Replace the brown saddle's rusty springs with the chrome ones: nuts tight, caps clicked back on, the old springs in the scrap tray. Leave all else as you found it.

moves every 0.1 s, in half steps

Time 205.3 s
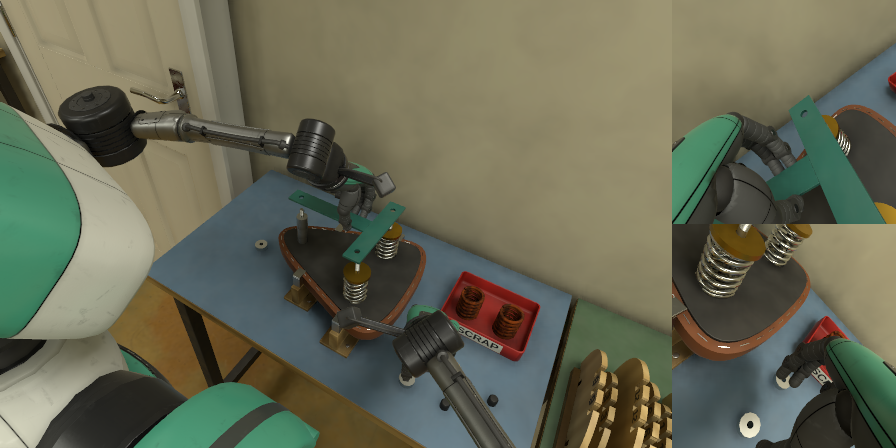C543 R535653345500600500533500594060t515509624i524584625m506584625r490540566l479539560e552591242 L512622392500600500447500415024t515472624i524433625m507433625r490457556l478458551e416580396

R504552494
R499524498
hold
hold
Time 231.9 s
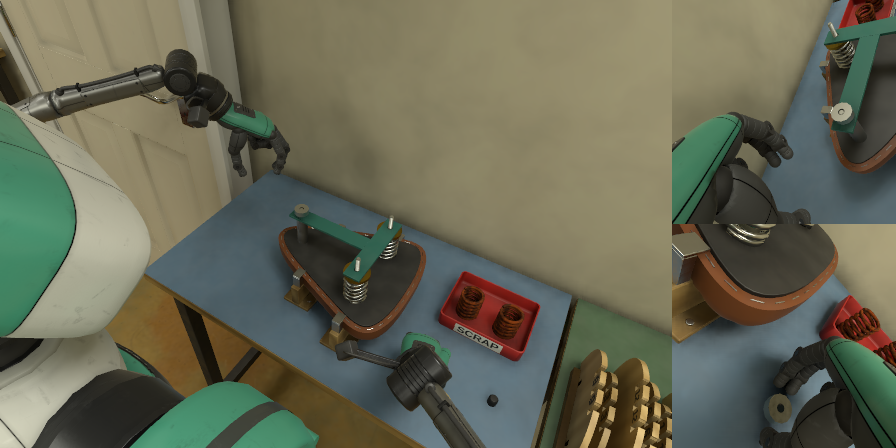C543 R534667344500600500533500594040t515519624i523574625m506575625r490540566l479539560e552593243 L466618424500600500405500468050t515486624i524421626m507421625r490460566l478461560e364584396

L463516527500430500500
L470520522500436500500
L480520514500452500500
L490518506500468500500
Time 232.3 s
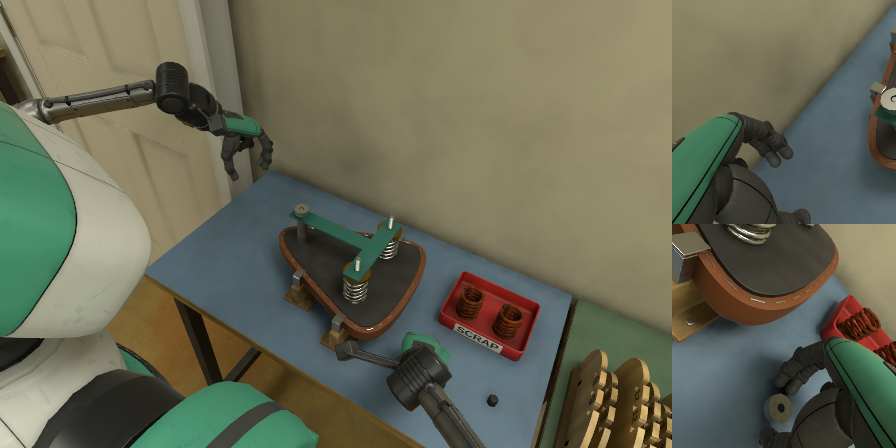C543 R534667344500600500533500594040t515519624i523574625m506575625r490540566l479539560e552593243 L461622428500600500426500433050t515486624i524421626m507421625r490460566l478461560e359585394

L496510501500484500500
L500504500500494500500
hold
hold
Rt500503500i500498500m500498500
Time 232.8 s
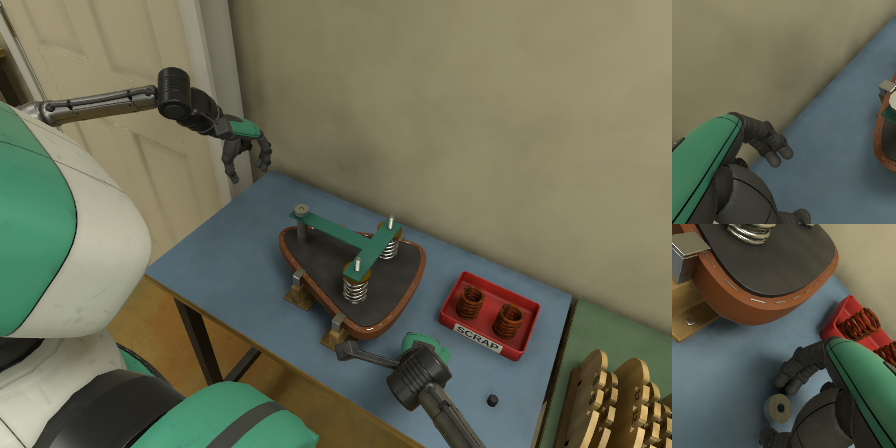C543 R534667344500600500533500594040t515519624i523574625m506574625r490540566l479539560e552593243 L460623428500600500429500429050t515486624i524421626m507421625r490460566l478461560e359585394

Rt500505500i500496500m500496500
Ri500496500
Rt500504500i500496500m500496500
Rt499503500i500496500m500496500
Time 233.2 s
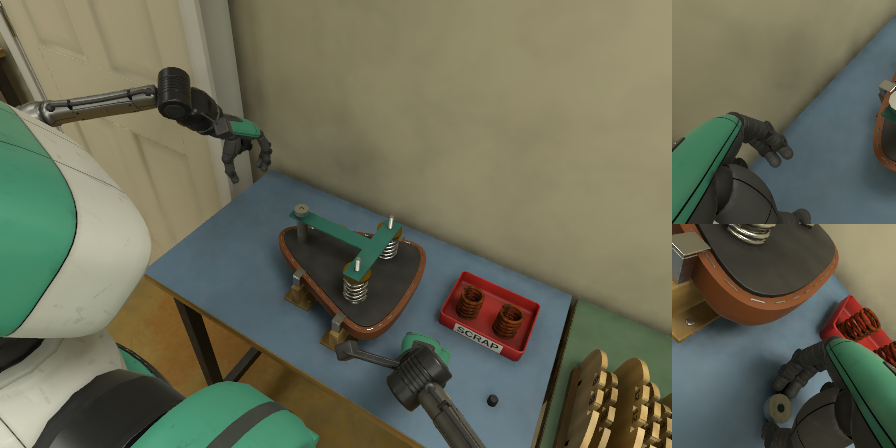C543 R534667344500600500533500594030t516525624i523569625m506570625r490540566l479539560e552593243 L460623428500600500429500429050t515486624i524421626m507421625r490460566l478461560e359585394

Rt499503500i500496500m500496500
Rt500503500i500496500m500496500
Rt500503500i500496500m500496500
Rt500504500i500496500m500496500
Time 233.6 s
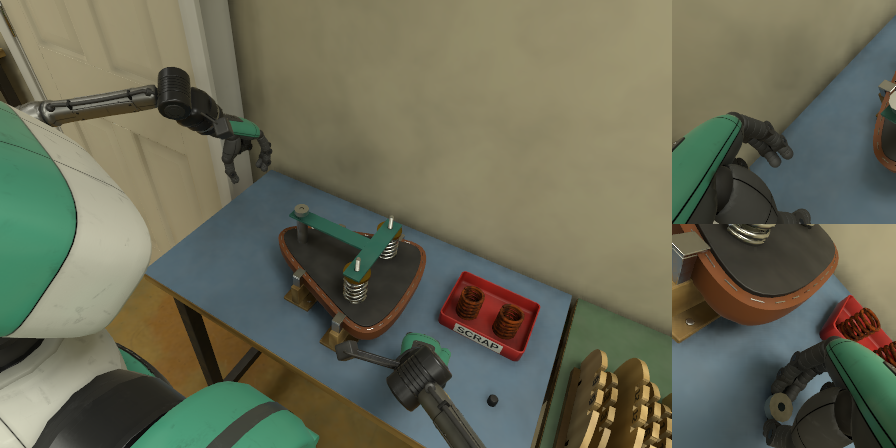C543 R534667344500600500533500594023t515527624i524565625m506566625r490540566l479539560e552593243 L460623428500600500429500429050t515486624i524421626m507421625r490460566l478461560e359585394

Rt500499500i500498500m500501500
Rt501506498i500498499m500498499r500500499l500500499
Rt501512496i499496498m500496498r500500497l500500497
R500498500t502518495i499493498m500492497l501500497
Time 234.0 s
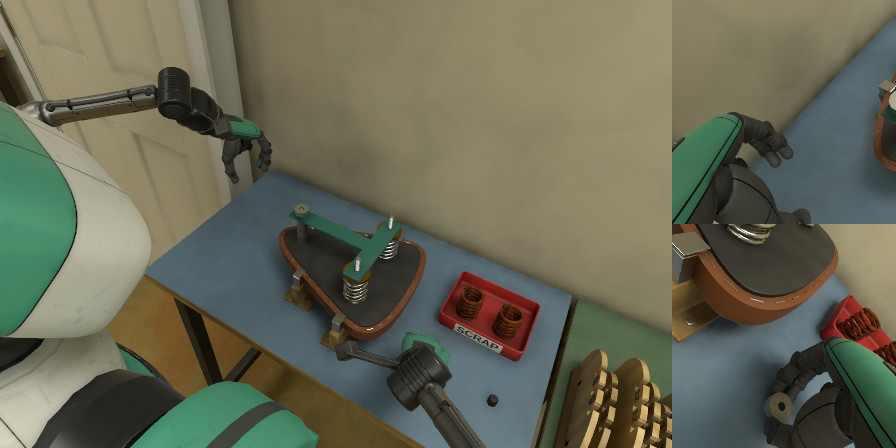C543 R534667344500600500533500594021t515528624i524564625m506565625r490540565l479539559e552593243 L460623428500600500429500429050t515486624i524421626m507421625r490460566l478461560e359585394

R500482500t501515496r500500497
R498462501i499492498r500500497l501501497
R497438503
R494416507r500500497
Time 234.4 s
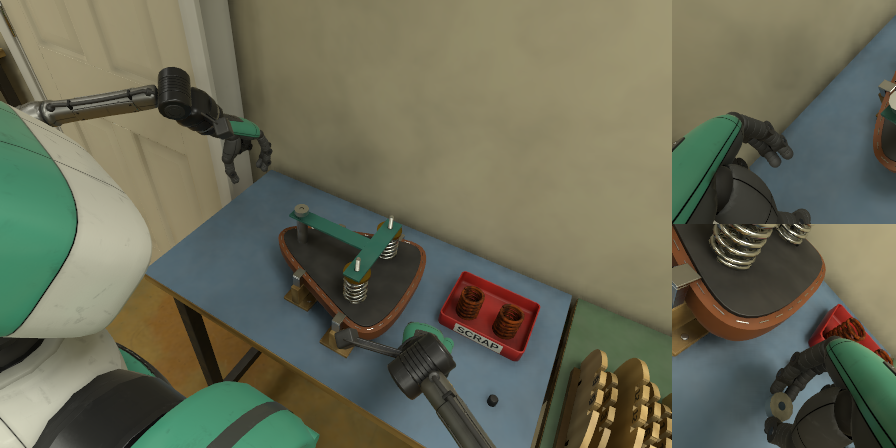C543 R534658344500600500533500594020t515529624i524564625m507565625r491540561l479540555e552592242 L460623428500600500429500429050t515486624i524421626m507421625r490460566l478461560e359585394

R489402515r500500497l500500498
R483396524
R476398533501502502500r500501497l500500498
R473402541
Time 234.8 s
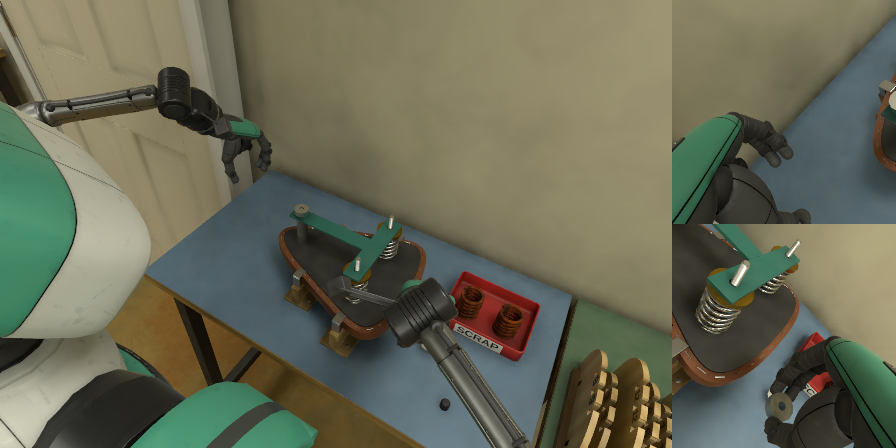C543 R530637349500600500534500594020t515529624i524564625m507565625r491540558l479540553e553590245 L460623428500600500429500429050t515486624i524421626m507421625r490460566l478461560e359585394

R466408550
R461414558t502514496r499501499l500501499e522502594
R455424565e516498612
R452436570e507494616 Le501494502
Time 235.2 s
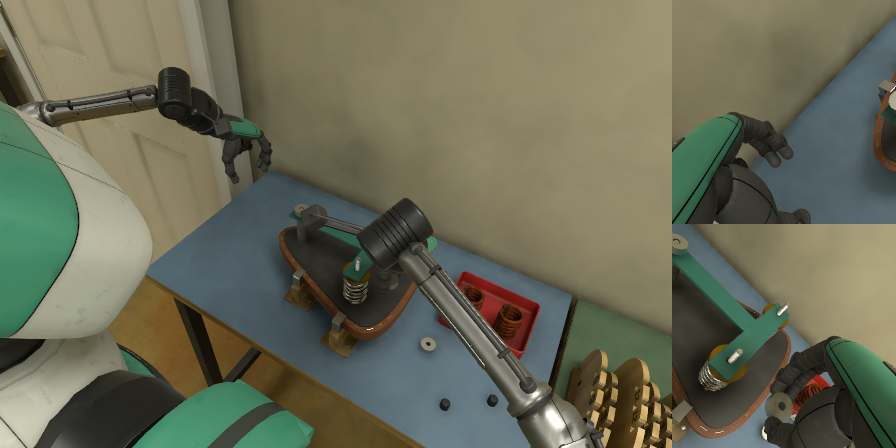C543 R522620362500600500534500594020t515529624i524564625m507565625r490541557l479541552e557590264 L460623428500600500429500429050t515486624i524421626m507421625r490460566l478461560e359585394

R452456570r500501499l500501499
R456474564
R468498545
R482512526501502502500
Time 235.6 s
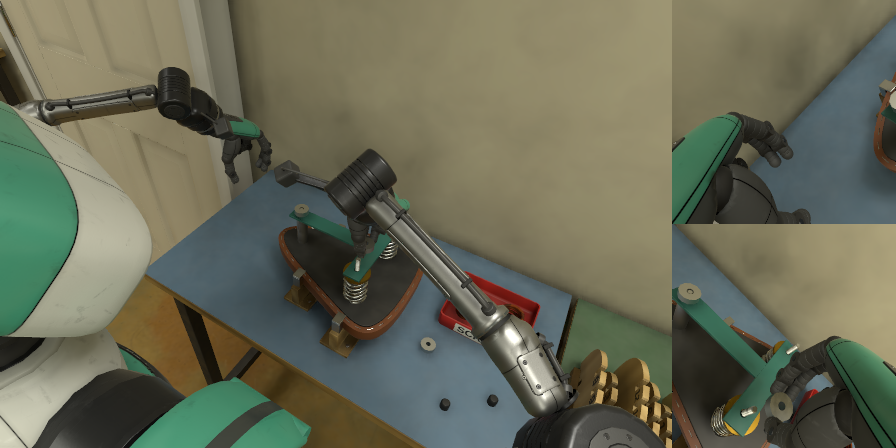C543 R514616373501600500535500594020t515529624i524564625m507565625r490542556l478542551e556590284 L460623428500600500429500429050t515486624i524421626m507421625r490460566l478461560e359584394

R493512509
hold
hold
R500500500
hold
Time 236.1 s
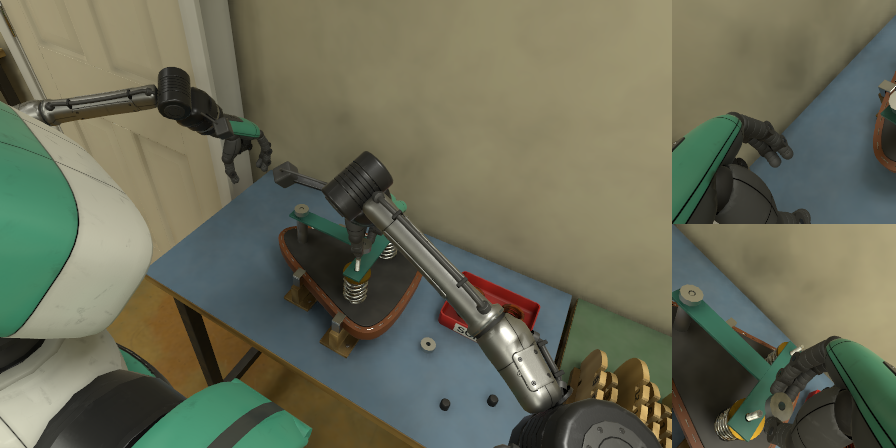C543 R514617374500600500535500594020t515529624i524564625m507565625r490542556l478542551e556591285 L460623428500600500429500429050t515486624i524421626m507421625r490460566l478461560e359584394

R497504499499500498500
R495508498501500497500
R492510497501500497500
R494510496501500497500
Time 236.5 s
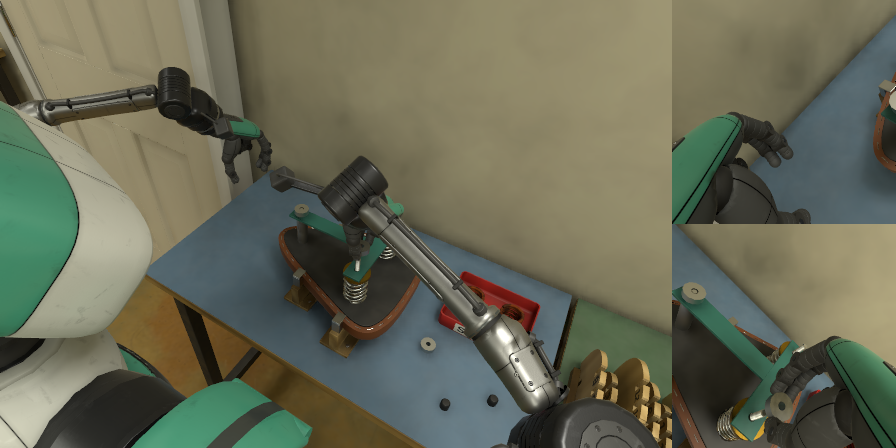C543 R513619374501600500535499594020t515529624i524564625m507565625r490542556l478542551e556592285 L460623428500600500429500429050t515486624i524421626m507421625r490460566l478461560e359584394

R493508498
R496508500
R497510499
R499508498
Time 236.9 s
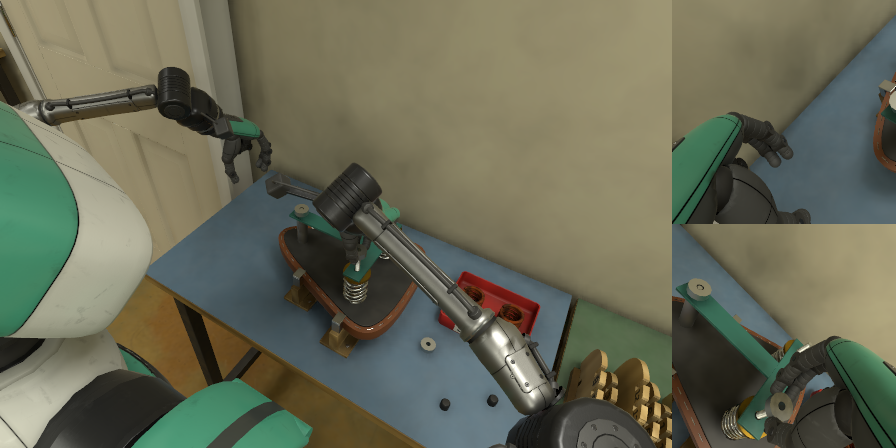C543 R512621374502600501535499594020t515529624i524564625m507565625r490542556l478542551e556592286 L460623428500600500429500429050t515486624i524421626m507421625r490460566l478461560e359584394

R502506499
R500504500
R500504500
R500504500
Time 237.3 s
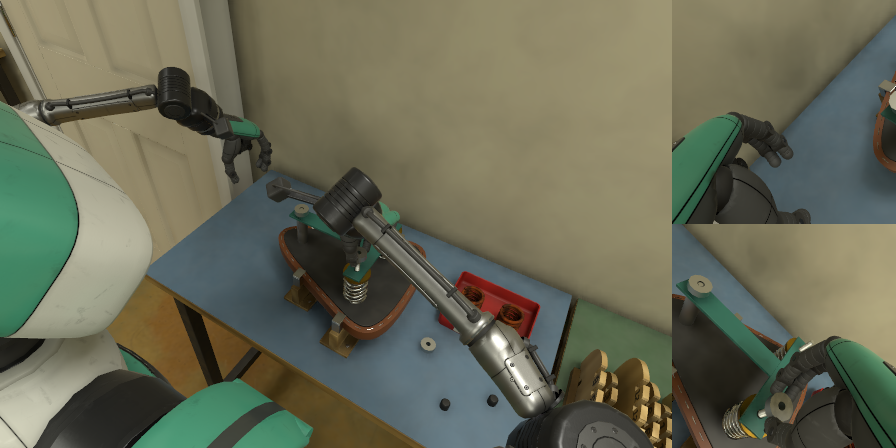C543 R512622374502600501535499594020t515529624i524564625m507565625r490542556l478542551e556593285 L460623428500600500429500429050t515486624i524421626m507421625r490460566l478461560e359584394

R500506500
R500506500
R500506500
R500508500499500498500
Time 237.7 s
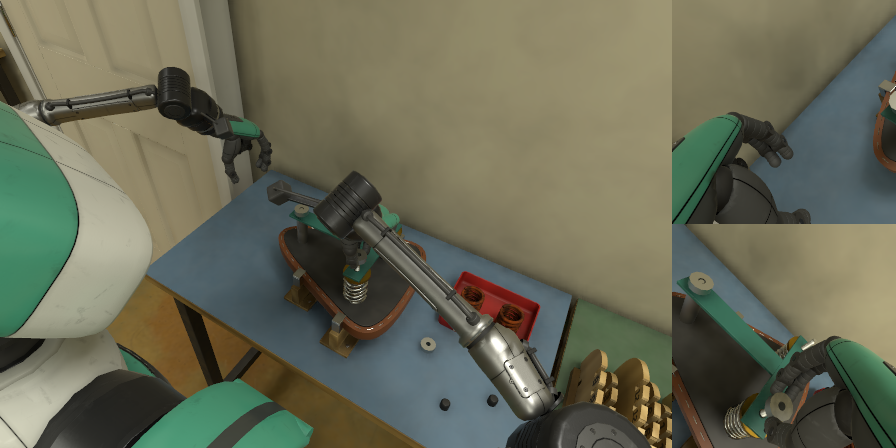C543 R512623374502600501535499594020t515529624i524564625m507565625r490542556l478542551e556594285 L460623428500600500429500429050t515486624i524421626m507421625r490460566l478461560e359584394

R499510498
R499510498
R500508500
R500508500
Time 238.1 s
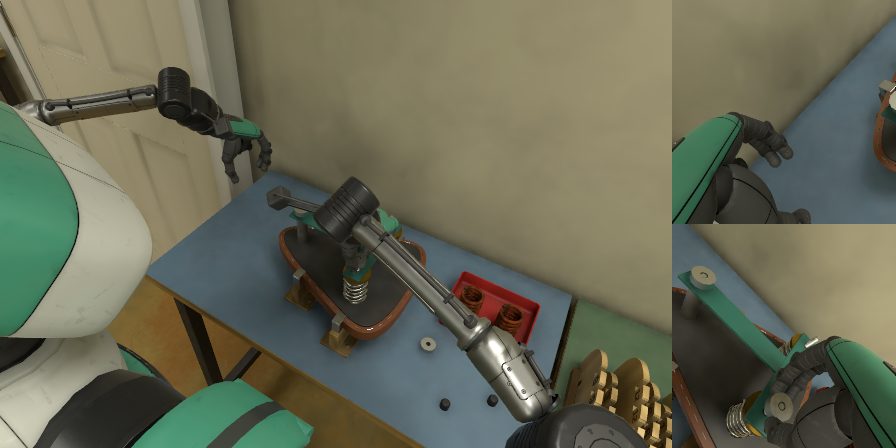C543 R512625374502600500535499594020t515529624i524564625m507565625r490542556l478542551e556594285 L460623428500600500429500429050t515486624i524421626m507421625r490460566l478461560e359584394

R500508500
R500508500
R500508500
R500506500
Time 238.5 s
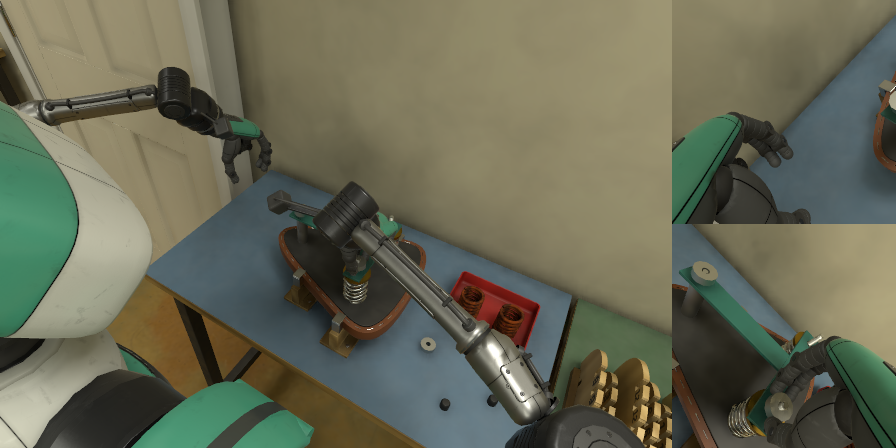C543 R512627374502600500535499594020t515529624i524564625m507565625r490542556l478542551e556595285 L460623428500600500429500429050t515486624i524421626m507421625r490460566l478461560e359584394

hold
hold
R500498500499500503500t501509498i499495499m499496499r500501500
R501496504500500504500t500501500i500499500m500499500r500501500
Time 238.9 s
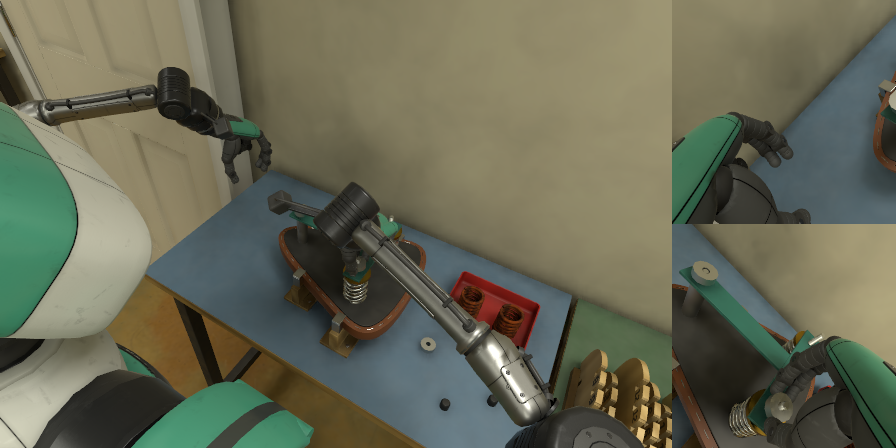C543 R512627374502600500535499594020t515529624i524564625m506565625r490542556l478542551e556595285 L460623428500600500429500429050t515486624i524421626m507421625r490460566l478461560e359584394

R492498518t500499500i500501500m500501500r500499500
R486500536t500499500i500502500m501502500r500499500
R494502545500500500500t501500499i500504500m500503500e490496540
R512502547t501502499i500504500m500504500
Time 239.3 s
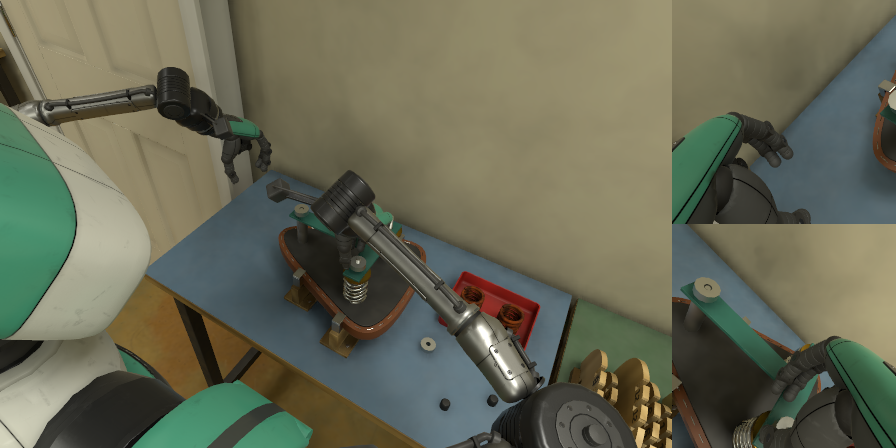C543 R510627380500600500535500594030t517521625i524566625m507567625r490542556l478542551e554595290 L460623428500600500429500429050t515486624i524421626m507421625r490460566l478461560e359584394

R529502536t499499499i500508500m500507500r500499502l500499502
R540500521t497498499i500507500m500507500r500499506l500499503
R542498497t496496500l501497504
R534498476t494495500l501498505
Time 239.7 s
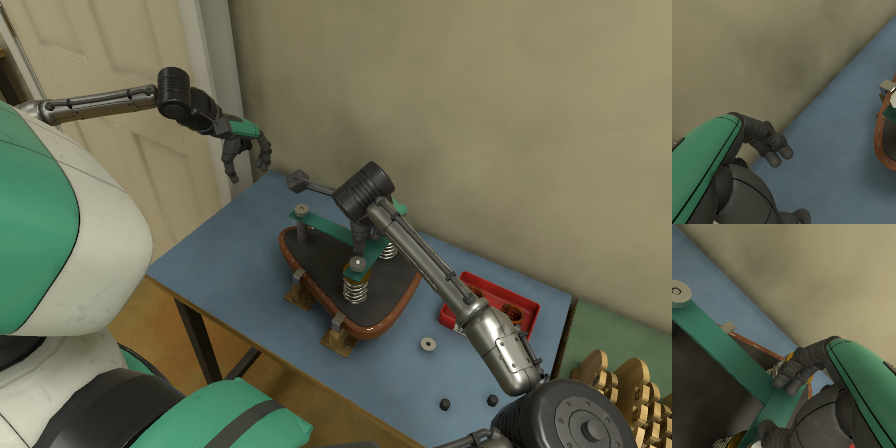C543 R517627385500600500535500594034t520524623i524573625m507574625r490540561l478541554e554595290 L460623429500600500429500429050t515486624i524421626m507421625r490460566l478461560e359584394

R513502461t493493501i500501500r500500502l500500503
R493504455t493490501r500500502l500500503
R473502465t497488502m500500501r500500502
R461500483t500488501r500500502l501499502
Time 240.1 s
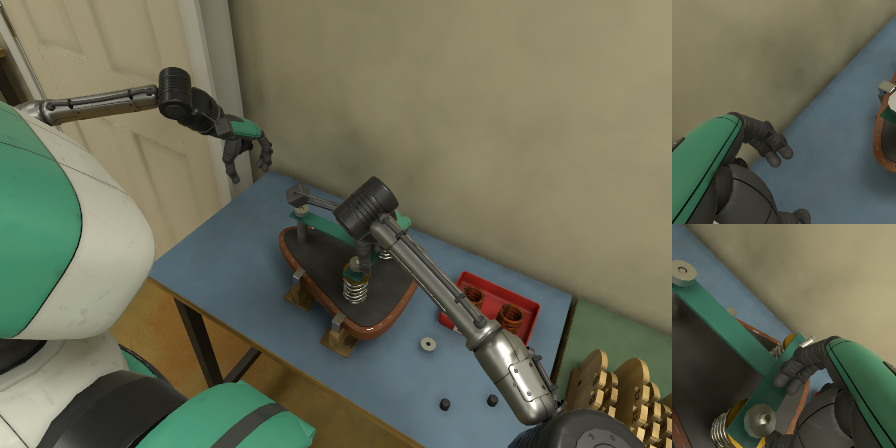C543 R516628377500600500535500594042t510517624i524574625m507574625r490540564l479539558e556595284 L461623428500600500429500429050t515486624i524421626m507421625r490460566l478461560e359584394

R460500507t503493501r500500502
R472502526t504497501r500500502l500500501
R490500536t504504500
R508500538t503508500
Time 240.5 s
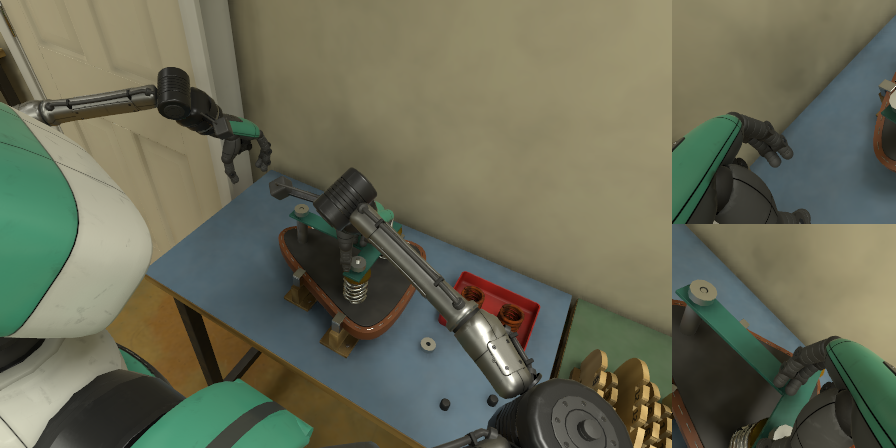C543 R511628382500600500535500594049t515510625i524574625m507574626r490540566l479539559e554596291 L460623428500600500429500429050t515486624i524421626m507421625r490460566l478461560e359584394

R525500527t501510499e498494507
R539500511t499511499
R541500490t496510499
R535502473t493505499
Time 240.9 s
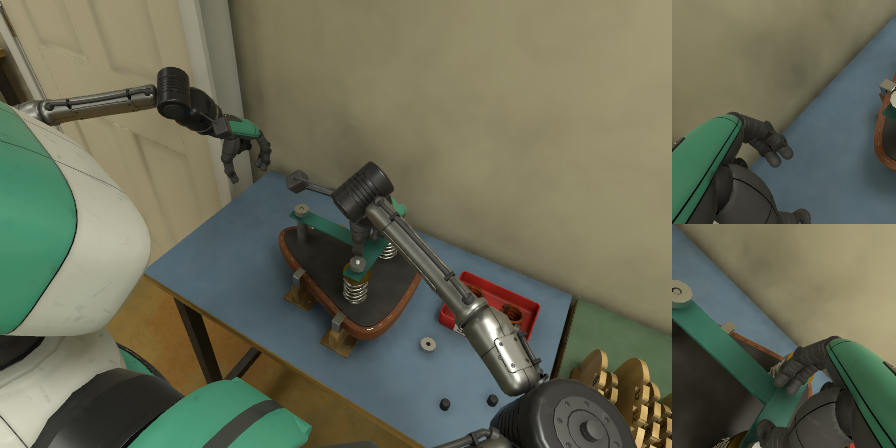C543 R517627384500600500535500594033t520526624i524574625m507574626r490540566l479539559e554595290 L460623429500600500429500429050t515486624i524421626m507421625r490460566l478461560e359584394

R514502460t492500500
R494502457t493495501
R474502467t496491501
R461502483t500488502
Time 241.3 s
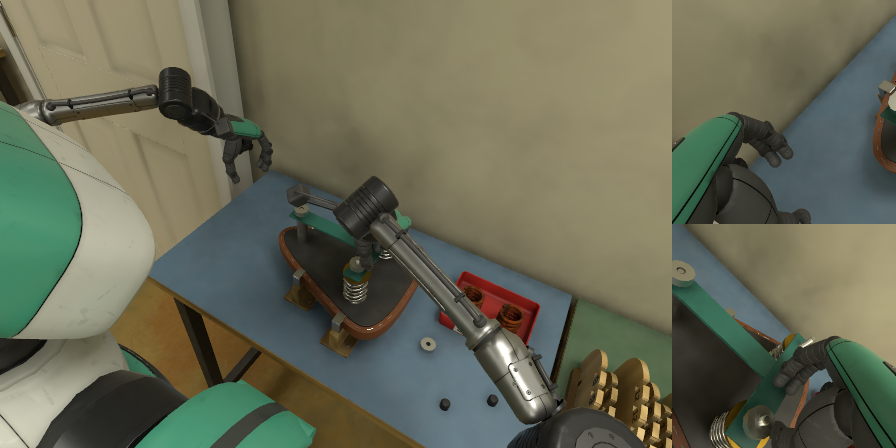C543 R516628377500600500536500593033t507526623i524574625m507574626r490540566l479539559e556595284 L461623428500600500429500429050t515486624i524421626m507421625r490460566l478461560e359584394

R459502505t503488502
R465500525t508492502
R484500536t510499501
R505500539t510505500
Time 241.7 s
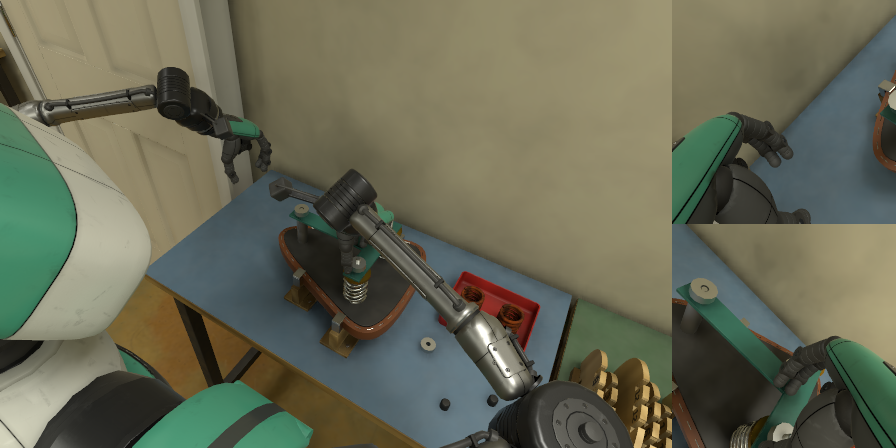C543 R511628381500600500535500594050t512509625i524574625m507574626r490540566l479539559e554596291 L460623428500600500429500429050t515486624i524421626m507421625r490460566l478461560e359584394

R526500528t507509500
R539502513t502511499e503494490
R540502493t498510499e510492470
R533500474t493508499
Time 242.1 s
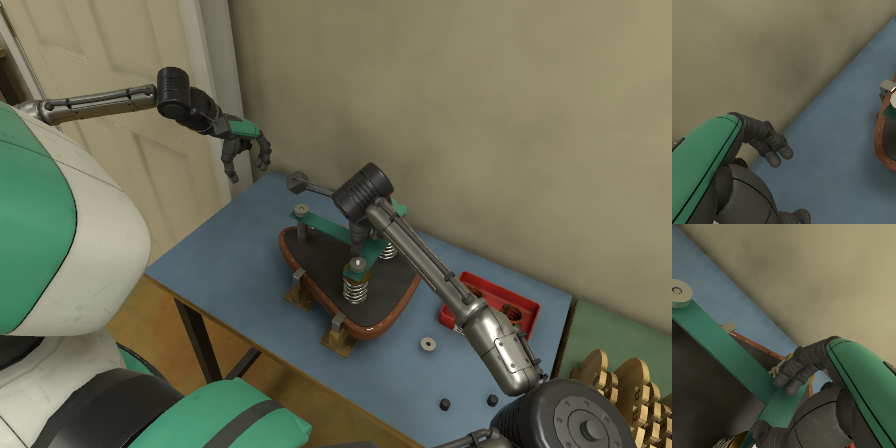C543 R516628385500600500535500594037t524522624i524574625m507574626r490540566l479539559e554595290 L460623428500600500429500429050t515486624i524421626m507421625r490460566l478461560e359584394

R514502460t491502500
R496504457t490495501
R475504465t492489502
R460504479t496484503
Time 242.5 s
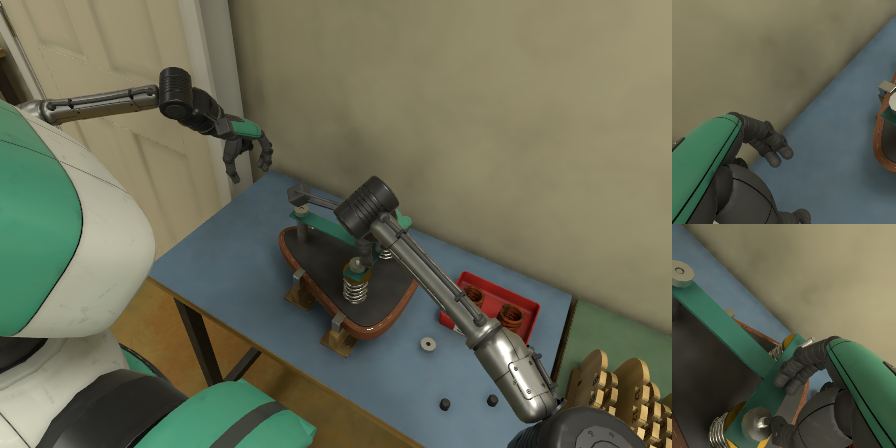C543 R518628378500600500536500593027t511532622i524574625m507574626r490540566l479539559e556595285 L461623428500600500429500429050t515486624i524421626m507421625r490460566l478461560e359584394

R456502502t501482503
R462500524t508486502
R484500536t511495501
R506502538t510502500
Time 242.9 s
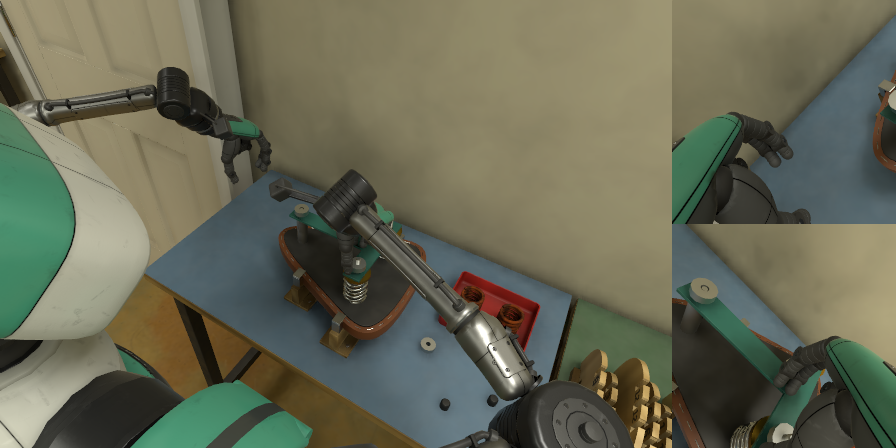C543 R511628382500600500535500594052t513507625i524574625m507574626r490540566l479539559e554596291 L460623428500600500429500429050t515486624i524421626m507421625r490460566l478461560e359584394

R526502528t507507500
R537500513t503511500
R540500493t498512500
R535502473t494511499
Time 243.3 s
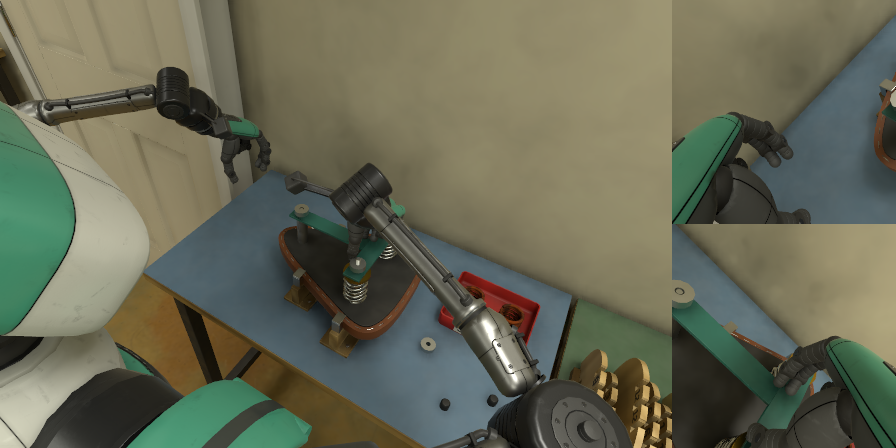C543 R517628384500600500535500593037t528521624i524574625m507574626r490540566l479539559e554596291 L460623428500600500429500429050t515486624i524421626m507421625r490460566l478461560e359584394

R519502460t491505500
R500504455t489497500e510492464
R477504464t487489502
R464504473t488481503
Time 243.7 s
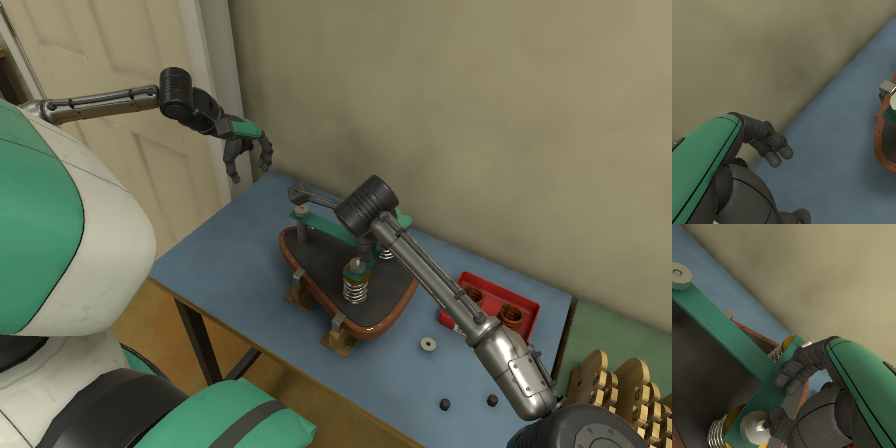C543 R517628378500600501536499593020t512539619i524574625m507574626r490540566l479539559e556595285 L461623428500600500429500429050t515486624i524421626m507421625r490460566l478461560e359584394

R462506474t493475504
R471508470t500470505
R480508478t506471505
Rt508490502
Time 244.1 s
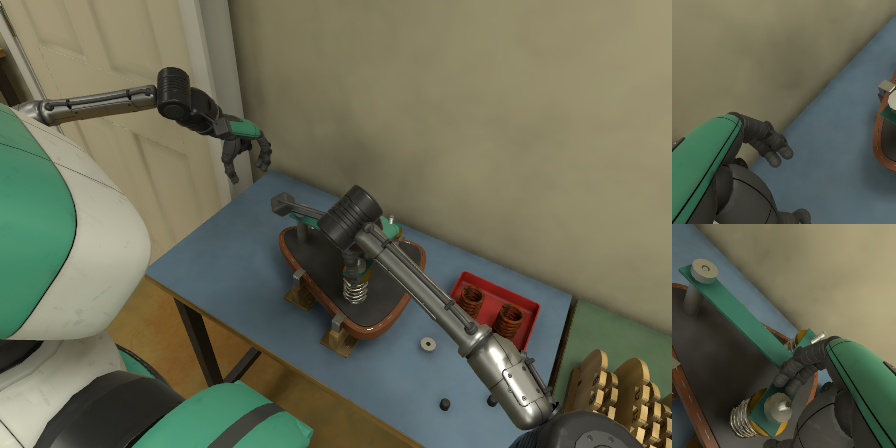C543 R512629374500600500535500594049t509510624i524574625m507574626r490540566l479539559e556595284 L460623428500600500429500429050t515486624i524421626m507421625r490460566l478461560e359584394

Rt506505500
Rt505510500
hold
Rt501504500
